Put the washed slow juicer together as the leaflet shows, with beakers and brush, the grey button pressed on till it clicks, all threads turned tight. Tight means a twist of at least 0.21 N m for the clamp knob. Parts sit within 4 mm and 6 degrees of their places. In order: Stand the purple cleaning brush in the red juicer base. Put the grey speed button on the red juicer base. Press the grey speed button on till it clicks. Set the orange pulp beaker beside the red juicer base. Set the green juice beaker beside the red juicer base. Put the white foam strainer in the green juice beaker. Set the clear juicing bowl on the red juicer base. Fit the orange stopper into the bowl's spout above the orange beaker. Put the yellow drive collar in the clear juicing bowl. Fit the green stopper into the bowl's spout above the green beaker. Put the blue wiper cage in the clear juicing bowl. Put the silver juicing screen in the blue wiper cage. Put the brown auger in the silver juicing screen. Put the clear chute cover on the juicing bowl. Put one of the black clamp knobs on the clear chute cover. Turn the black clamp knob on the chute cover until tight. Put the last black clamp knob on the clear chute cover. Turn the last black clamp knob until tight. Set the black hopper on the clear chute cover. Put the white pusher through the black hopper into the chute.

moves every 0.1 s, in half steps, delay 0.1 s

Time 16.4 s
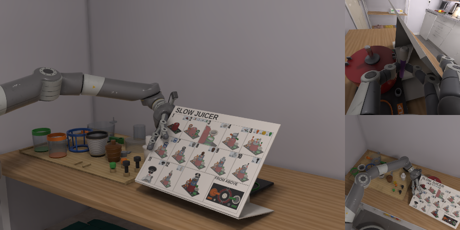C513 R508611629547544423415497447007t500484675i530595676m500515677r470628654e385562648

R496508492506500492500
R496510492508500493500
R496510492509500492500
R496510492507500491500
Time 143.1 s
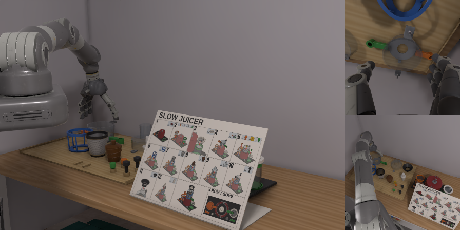C513 R414617763510598518412500547146t500414676i530583678m500584678r470583678e398521656

R500516498
R502530498
R502538500
R502542500
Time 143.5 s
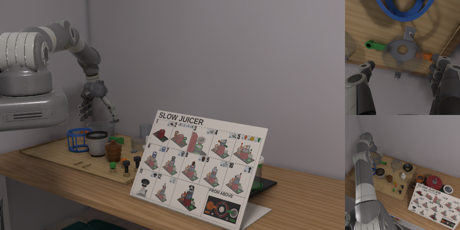C513 R414622762510598518412501547146t500414676i530583678m500584678r470583678e398525656

R500538500
R500528500
R500518500
hold
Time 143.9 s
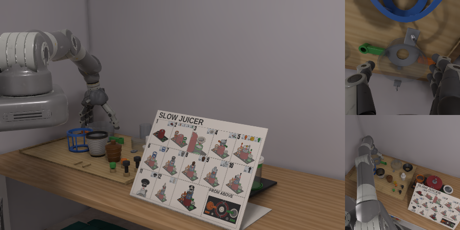C513 R415629763510598518412501547146t500414676i530583678m500584678r470583678e399532656

hold
hold
Rt500509500i500492500m500492500r500491500
Rt500512500i500488500m500488500r500488500
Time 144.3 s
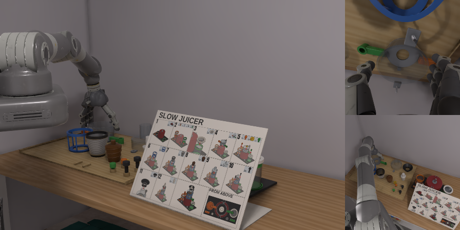C513 R415630763510598518412500547143t500416676i530582678m500582678r470582678e399532656

Ri500488500m500489500r500488500
Rt500507500i500489500m500489500r500488500
Rt500505500i500489500m500489500r500489500
Rt500497500i500500501m500499500r500500501
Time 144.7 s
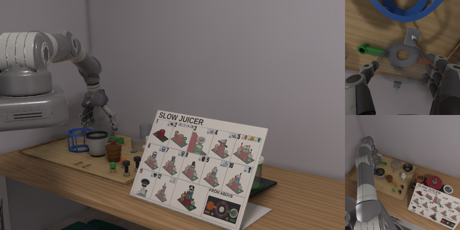C513 R414630763510598518412501547123t500424676i530565678m500570678r470565678e399532656

Rt500506503i500499501m500497501r500500501
Rt500516504i500496501m500493502r500496501
Rt500519504i500493501m500491502r500492501
Rt500520501i500489500m500485501r500488500
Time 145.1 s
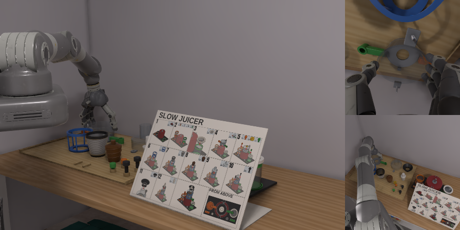C513 R415630762511598518412501547122t500427678i530566679m500572678r470567679e399532656

Rt500519500i500488500m500483501
hold
Rt500520501i500490500m500485501
R500492498
R500480500
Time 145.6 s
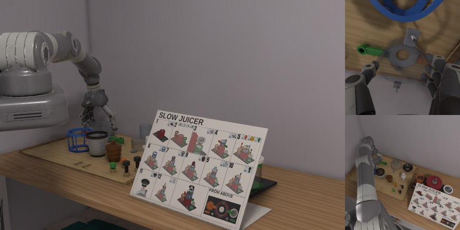C513 R415630762510598518412500547121t500426676i530564679m500570678r470565679e399531656

R498460500
R498438500
R508422490
R524414474
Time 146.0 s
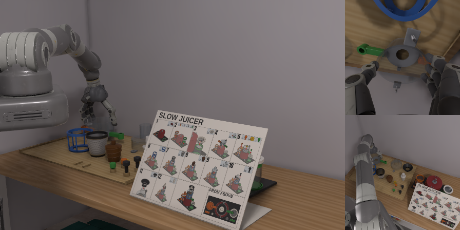C513 R415618762510598518412500547121t500426676i530565679m500571678r470565679e398519656

R540416457e501384478
R556430438
R567446426498502500500
R577458418
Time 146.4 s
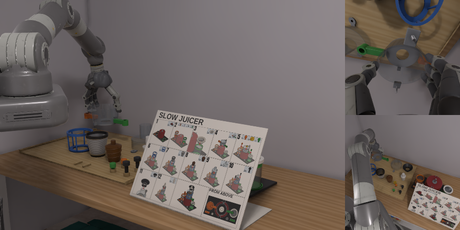C513 R425604752510598519412500547121t500426676i530565679m500571678r470565679e401493649

R584468412498504500500
R587472408
R587474408498504500500
R585476408e538442455
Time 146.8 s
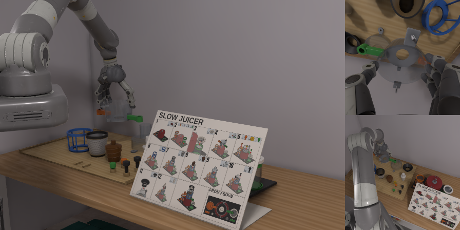C513 R443597733511598518413500549121t500426676i530565679m500571678r470565679e410476639

R585478408e536448455
R587476408498504500500e541454454
R587476408e541458452
R587476408e541462452
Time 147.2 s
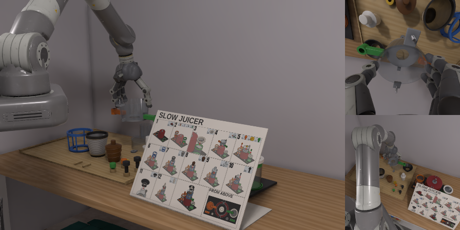C513 R462593713511598518414501551121t500426676i530565679m500571678r470565679e419465628

R587476408500504502500e542466450
R587476408
R585478408498504500500
R585478408
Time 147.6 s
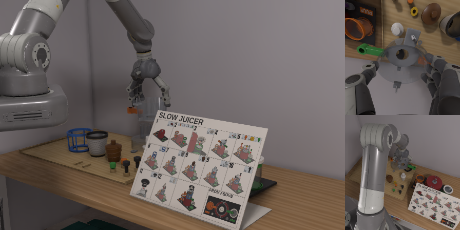C513 R481588692511598518415500553121t500426676i530565679m500571678r470565679e428458617

R585476408
R587476408500504500500
R587476408
R587476410e529492459
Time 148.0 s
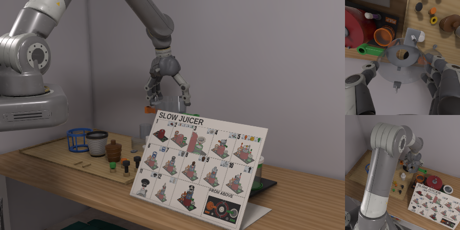C513 R500583672512598517416500554121t500426676i530565679m500571678r470565679e437454605

R585476410498504500500
R585476410
R587476410
R582480413500502500500
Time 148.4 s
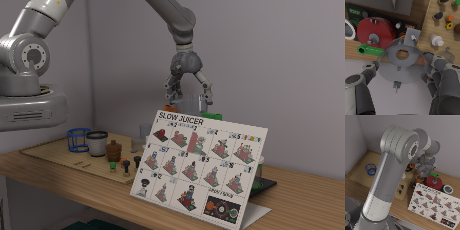C513 R520578652512598517417501556121t500426676i530565679m500571678r470565679e444454596

R575486420
R559500435
R545516452
R526536473
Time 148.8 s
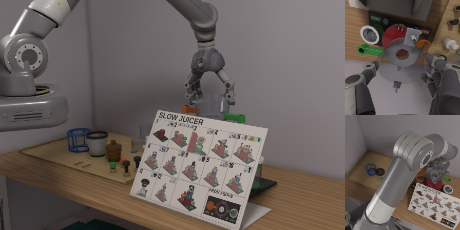C513 R535577636512598517417500556121t500426676i530565679m500571678r470565679e452456590

R510550490
R500552498e517520514
R498546500
R498536500
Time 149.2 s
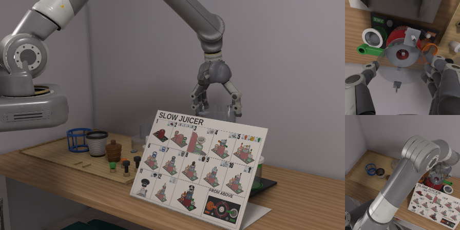C513 R537589634512598517417500556121t500426676i530565679m500571678r470565679e457461592

R500526498
R500512500
R498504500
hold
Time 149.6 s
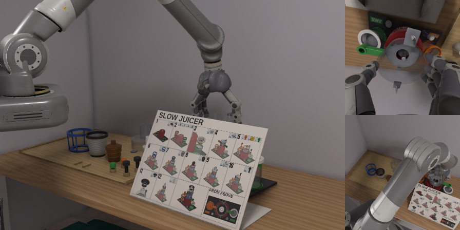C513 R537593634512598517417501556121t500426676i530565679m500571678r470565679e458463592

hold
hold
R500498500
R498502502
R495506503502500500500
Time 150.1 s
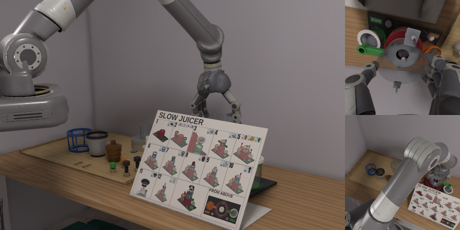C513 R537593634512598517417501556121t500426676i530565679m500571678r470565679e458463592

R497508503
R500506500
R500506500
R500508500
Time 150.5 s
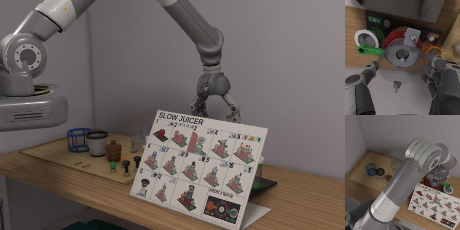C513 R537596634512598517417500556121t500426676i530565679m500571678r470565679e459464592

R500508500
R500508500
R498508500
R498506500
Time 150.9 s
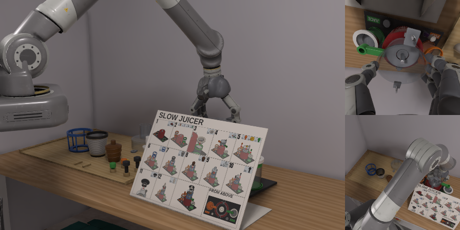C513 R537598634512598517417500556121t500426676i530565679m500571678r470565679e460465592

hold
R500500498
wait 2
R500502500t500518502i500494500m500486501r500494500
Rt500511503i500503501m500492502r500503501
Rt500500503i500524499m500501503r500523498
Rt500488501i500547488m500514501r500546488
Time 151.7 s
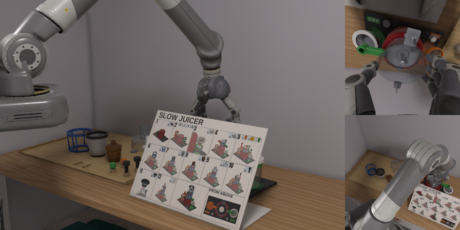C513 R537598634512598517417500556123t500426677i530572679m500573679r470572679e461465592

Rt500480498i500546484m500517499r500546484
Rt500484498i500535481m500515498r500537480
hold
Ri500509492
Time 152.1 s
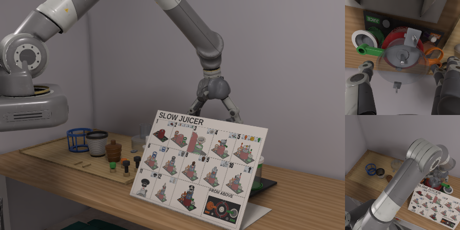C513 R537598634512598517417500556152t500408676i530622660m500591678r470622659e461465592

hold
R500496500t500504499m500494500
R500486500t500512499m500487500
R498470500t500511499m500488500
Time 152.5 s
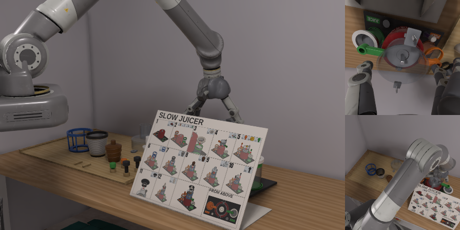C513 R537596634512598517417500556142t500416676i530624657m500581678r470624657e460465592

R491446502500498500500t500510500m500489500
R478428508498496502500t500508500m500489500
R453430517495492503500t500507500m500488500
R427444525495486505500t500507500m500489500e441458508
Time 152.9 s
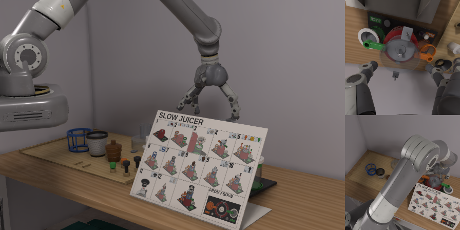C513 R531584636511598517416500554122t500424676i530624657m500569678r470624657e452457591

R403468534493482505500t500507500m500488500e440464514
R385490541489478506500t500507500m500488500
R378508543487476505500t500508500m500488500
R380520544489476506500t500508499m500488500
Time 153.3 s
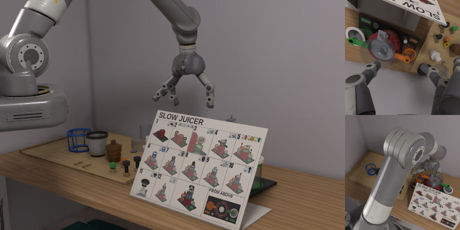C513 R508580644506599511408501539100t500431676i530624657m500555678r470624657e440450594

R382532544489476506500t500509499m500488500
R382538542487476505500t500509500m500488500
R385544541487476505500t500510500m500488500
R387552541487478503500t500510500m500488500
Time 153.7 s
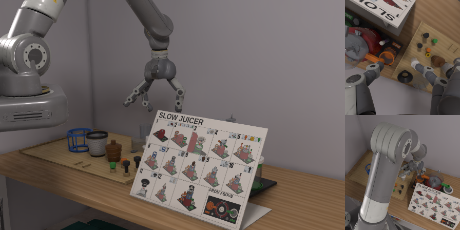C513 R479590654501600501402501520074t500443676i530624657m500540678r470624657e433450601

R395562539489478504500t500510500m500489500e475522558
R400574536489476504500t500511500m500495500
R411586532487476501500t500512500m500496500
R425594527490478500500t500512500
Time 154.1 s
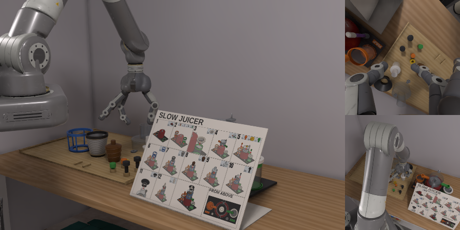C513 R460604661500600493400500504056t500453676i530625657m500532678r470624657e428457615

R445598519492482500500t500512500
R465594513496488501500t500501500m500498500
R480578506498494500500t500505499i500497503m500490498r500498502
R493556503t500505500i500501500m500500499r500501500
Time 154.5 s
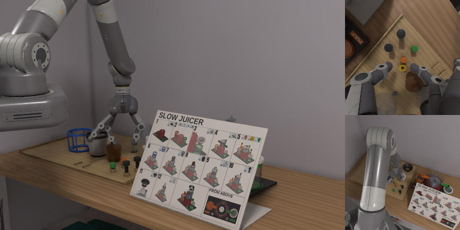C513 R451625664501599487400500494045t500461676i530624657m500529678r470624657e428470629

R498538500m500502500
R500528500t500505500i500501499
R500516500
Re497504505
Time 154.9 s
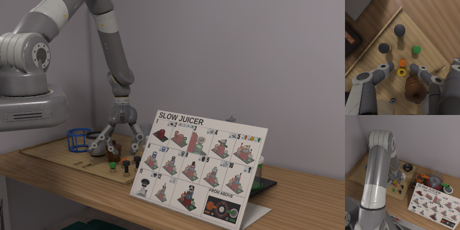C513 R450632664501599488400500494040t500467676i530623659m500530678r470624658e429475632

Ri500503497
Ri500503497
hold
hold
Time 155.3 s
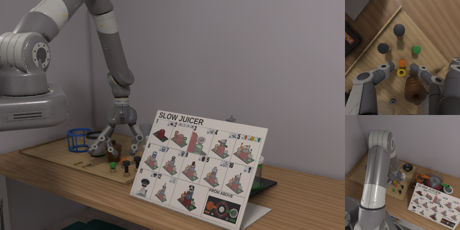C513 R450631664501599488400500494040t500467676i530622659m500530678r470624658e429475633

R500500500
hold
R500502500
R500508500
R500516502
R500526502
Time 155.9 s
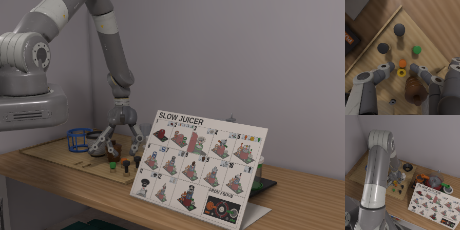C513 R450633664501599488400500494040t500467676i530622659m500530678r470624658e429476633

R500532500
R500526500
R500514500
R498506500
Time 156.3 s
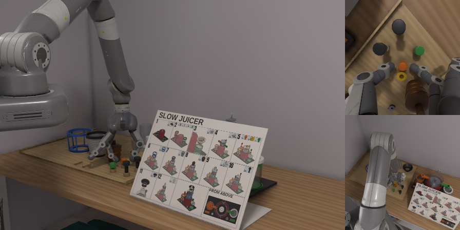C513 R450639665501599488400500494040t500467676i530622659m500530678r470624658e430481636

hold
hold
Rt500501500i500503497m500499500
Rt500509500m500491500
Rt500512500m500488500
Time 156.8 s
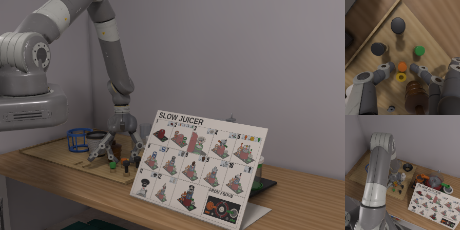C513 R450639665501599488400500494032t500471676i530622660m500526678r470624658e430481636

Rt500512500i500503497m500488500
Rt500502500m500499500
Rt500504498i500502498m500493497r500499500
Rt500509496i500499501m500484493r500496503
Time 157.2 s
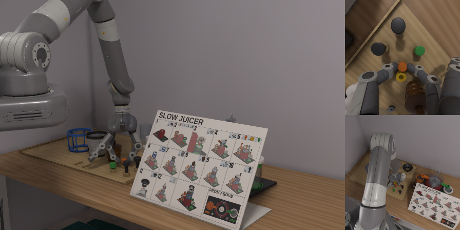C513 R450639665501599488400500494021t500476676i530621660m500521678r470623659e430481636

Rt500514495i500495504m500478491r500493506
Ri500492506m500480492r500493505
Ri500492506r500494504
Rt500513495i500492506r500495504
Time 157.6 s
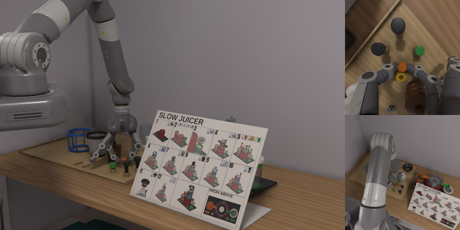C513 R450639665501599488400500494017t500478675i530614666m500519677r470612667e430481636

Ri500492505r500492505
Ri500495504r500492505
Rr500495503
R500492500i500497502r500495502
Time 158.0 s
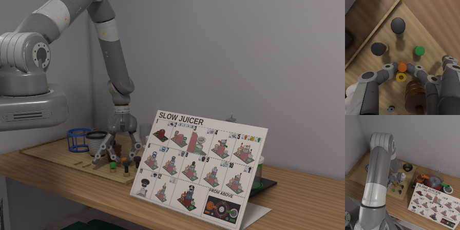C513 R450639665501599488400500494017t500478675i530607671m500519677r470605672e430481636

R500482500i500498501r500496502
R502466500
R504448499r500495502
R524436495500498500500i500498501
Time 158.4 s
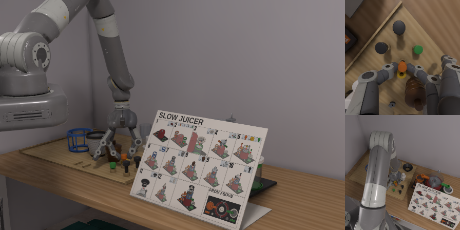C513 R451630665501599488400501494017t500478675i530605672m500519677r470599675e429475632

R551432493500496500500e510460461
R578434490500494500500i500497501r500497501e523466458
R595436488500492500500e536474455
R603440485500492502500i500497501e540480455
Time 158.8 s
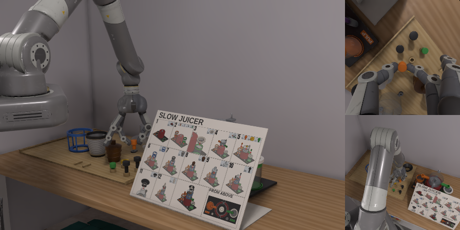C513 R466617663502599489401501489017t500478675i530601673m500519677r470595676e434467623

R606440484502492500500i500495502e539486459
R608442484502490500500e537488461
R607442486502490500500i500495502
R603444485500492500500
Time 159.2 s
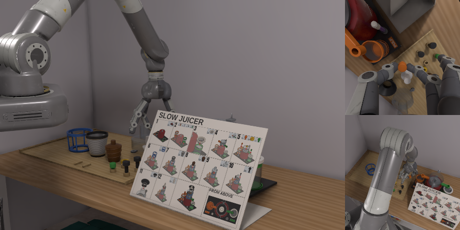C513 R492602659502600490402500481017t500478675i530596676m500519677r470595676e443464614

R599446487500492498500
R586458488500492498500
R574470489
R557488494500498500500
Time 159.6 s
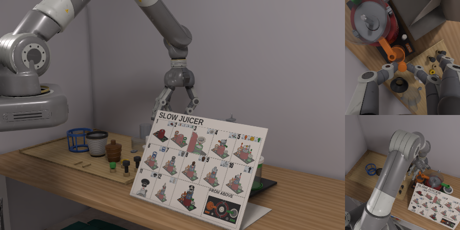C513 R509594657502600491403500477017t500478675i530595676m500519677r470595676e450466609

R538502496
R519516498
R508522500
R502520500
